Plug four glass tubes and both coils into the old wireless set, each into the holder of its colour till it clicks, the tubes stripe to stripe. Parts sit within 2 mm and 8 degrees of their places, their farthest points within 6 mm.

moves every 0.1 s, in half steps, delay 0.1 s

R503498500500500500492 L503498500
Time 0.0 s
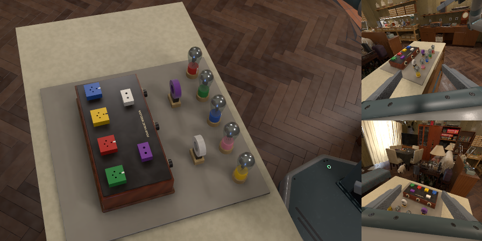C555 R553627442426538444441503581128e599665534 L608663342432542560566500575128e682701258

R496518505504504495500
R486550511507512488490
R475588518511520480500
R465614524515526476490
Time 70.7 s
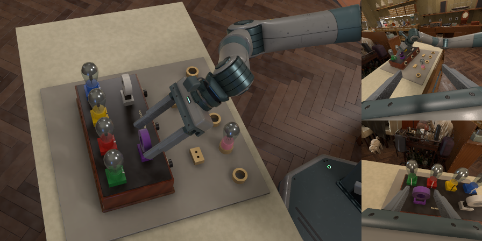C555 R493699373428565476468500595078e565694460 L608663342432542560566500575128e682701258

R537392512e479430501
R553386517e477414515
R568394524e479398535
R577412526e486402543
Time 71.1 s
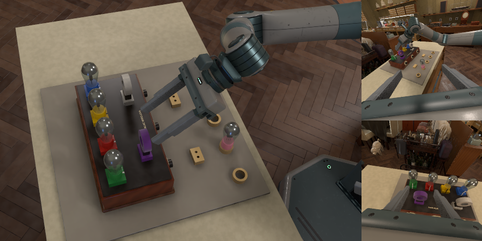C555 R500681375427565476468500595078e561680463 L608663342432542560566500575128e682701258

R571436527e493424538
R559458522e497448526
R538478513e499470514
hold
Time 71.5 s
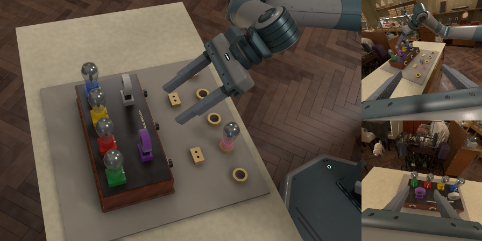C555 R511670379427564476469500595078e560669468 L608663342432542560566500575128e682701258

hold
hold
hold
hold
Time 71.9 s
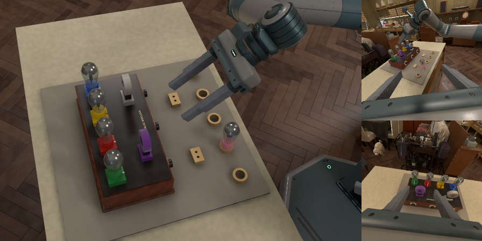C555 R512670379428565476468500595078e560668469 L608663342432542560566500575128e682701258

hold
hold
hold
hold
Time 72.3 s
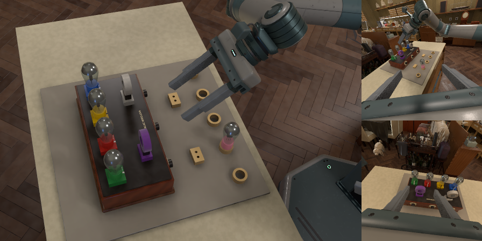C555 R512670379428565476468500595078e560668469 L608663342432542560566500575128e682701258

hold
hold
hold
hold
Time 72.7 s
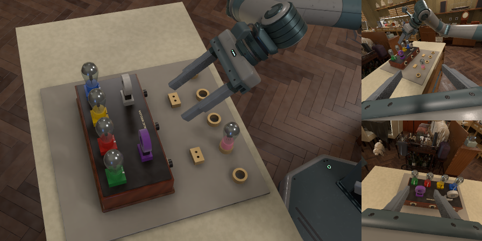C555 R512670379428565476468500595078e560668469 L608663342432542560566500575128e682701258

done
